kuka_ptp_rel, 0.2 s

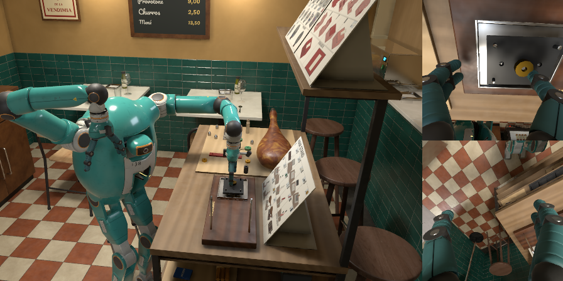R joints 15 130 23 113 137 -95 -53, 301 -321 1194, 0 0 -100, 0 100 0, 126, tips 0 -75 146, 12 74 147, -12 74 147. L joints 90 56 -70 90 -88 89 -8, 518 189 955, 0 0 -100, 48 -88 1, 107, tips 0 66 144, 12 -58 147, -12 -58 146. Torso joints 472. Base. Camera 1212 -988 1767, -51 75 -42, 82 57 1

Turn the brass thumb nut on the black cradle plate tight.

R: PTP_REL {A1 -0.29, A2 0.19, A3 0.05, A4 -0.16, A5 0.05, A6 0.15, A7 -0.17}
L: PTP_REL {A1 -0.94, A2 2.59, A3 0.34, A4 3.31, A5 0.24, A6 -0.29, A7 0.63}
L: GRIP(100.0)
L: SET_thumb({thumb_x 0.0, thumb_y -1.9, thumb_z 0.8})
